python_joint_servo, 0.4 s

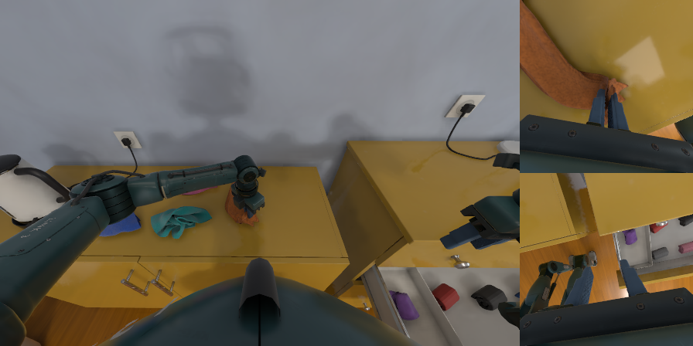R joints 55 112 -49 139 101 -81 32, 260 -383 482, 9 0 -100, -1 -100 0, 45. L joints 67 18 -87 84 69 -84 20, 463 39 274, 0 0 -100, -73 -69 0, 7. Torso joints 426. Base. Head 0 43. Camera 112 0 796, 73 0 -68, 0 -100 0
right.servo_j([0.959, 1.949, -0.859, 2.432, 1.758, -1.417, 0.567])
right.gripper.move(0.045)
left.servo_j([1.172, 0.310, -1.519, 1.463, 1.201, -1.461, 0.351])
left.gripper.move(0.007)
torso.move(0.426)
base.move(0.000, 0.000, 0.000)
head.move(-0.001, 0.752)

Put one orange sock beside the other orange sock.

left.servo_j([1.233, 0.337, -1.491, 1.444, 1.260, -1.495, 0.139])
left.gripper.move(0.005)
head.move(0.000, 0.752)
